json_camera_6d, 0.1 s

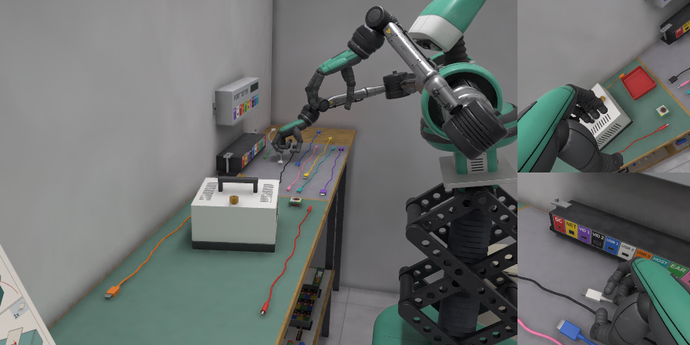R 98 -64 1879, -7 98 -16, -99 -5 12, 10, tips 17 29 106, 18 65 108, 6 43 74, -10 40 66, -21 39 59. L 178 -168 1296, -1 95 30, 97 9 -24, 61, tips 15 -9 125, 21 -85 126, 4 -85 125, -12 -86 122, -27 -87 110. Base. Camera 538, 1 -95 -30
{"right": {"position": [0.098, -0.064, 1.879], "rotation": [-0.107, -0.169, -0.980, -0.992, -0.048, 0.116], "gripper": 0.010, "thumb": [0.017, 0.029, 0.106], "index": [0.018, 0.065, 0.108], "middle": [0.006, 0.043, 0.074], "ring": [-0.010, 0.040, 0.066], "little": [-0.021, 0.039, 0.059]}, "left": {"position": [0.178, -0.168, 1.296], "rotation": [0.257, -0.291, 0.922, 0.966, 0.086, -0.242], "gripper": 0.061, "thumb": [0.015, -0.009, 0.125], "index": [0.021, -0.085, 0.126], "middle": [0.004, -0.085, 0.125], "ring": [-0.012, -0.086, 0.122], "little": [-0.027, -0.087, 0.110]}, "base": [0.000, 0.000, 0.000]}

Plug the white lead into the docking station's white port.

{"right": {"position": [0.096, -0.062, 1.878], "rotation": [-0.108, -0.169, -0.980, -0.992, -0.050, 0.118], "gripper": 0.011, "thumb": [0.017, 0.029, 0.106], "index": [0.018, 0.065, 0.108], "middle": [0.006, 0.043, 0.075], "ring": [-0.010, 0.040, 0.066], "little": [-0.021, 0.039, 0.059]}, "left": {"position": [0.178, -0.168, 1.296], "rotation": [0.257, -0.290, 0.922, 0.966, 0.087, -0.242], "gripper": 0.061, "thumb": [0.015, -0.009, 0.125], "index": [0.021, -0.084, 0.126], "middle": [0.004, -0.084, 0.125], "ring": [-0.012, -0.086, 0.122], "little": [-0.027, -0.087, 0.109]}, "base": [0.000, 0.000, 0.000]}
